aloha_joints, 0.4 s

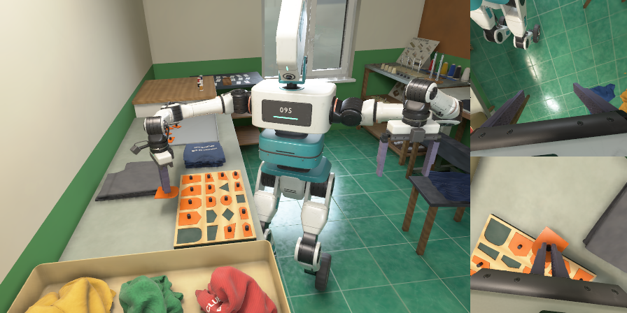R joints 84 53 -72 83 -95 103 65, 514 -354 890, -1 -1 -100, -59 -81 1, 13. L joints 162 84 -132 113 -72 115 -129, 320 430 1015, 0 0 -100, -35 94 0, 128. Torso joints 277. Base. Camera 1298 320 1529, -80 -39 -46, -41 91 -4
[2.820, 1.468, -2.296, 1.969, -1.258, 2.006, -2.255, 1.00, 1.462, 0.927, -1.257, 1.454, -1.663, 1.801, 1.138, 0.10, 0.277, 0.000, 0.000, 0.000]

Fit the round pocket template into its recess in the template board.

[2.820, 1.469, -2.296, 1.968, -1.257, 2.006, -2.256, 1.00, 1.495, 0.570, -1.293, 1.137, -1.727, 1.759, 1.102, 0.05, 0.277, 0.000, 0.000, 0.000]
